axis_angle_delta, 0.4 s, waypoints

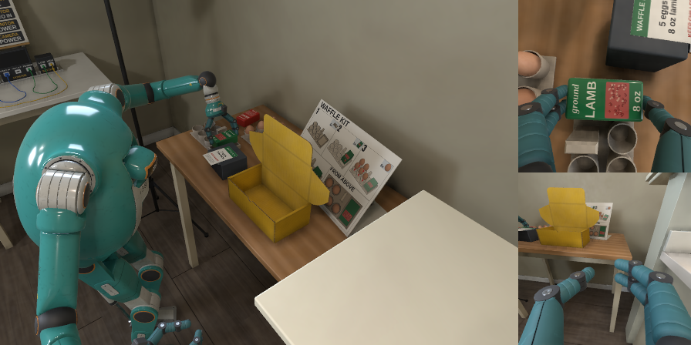R 306 -532 111, 81 57 -12, 58 -81 9, 28, tips 0 -23 145, 12 22 147, -12 22 147. L 419 339 63, 20 -38 -90, -88 -48 1, 98, tips 0 59 146, 12 -57 147, -12 -57 147. Base. Camera 410 -981 916, 9 78 -62, 99 -12 0

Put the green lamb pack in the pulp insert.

right position: 0.0 0.0 0.0; gripper: 2.8; thumb: 0.0 0.0 0.0; index: 0.0 0.0 0.0; middle: 0.0 0.0 0.0
left position: 0.0 0.0 -2.3; rotation: 0.06 -0.99 0.14 0.1; gripper: 8.3; thumb: 0.0 -2.1 0.0; index: 0.0 1.8 0.1; middle: 0.0 1.8 0.1
base: 0.0 0.0 0.0
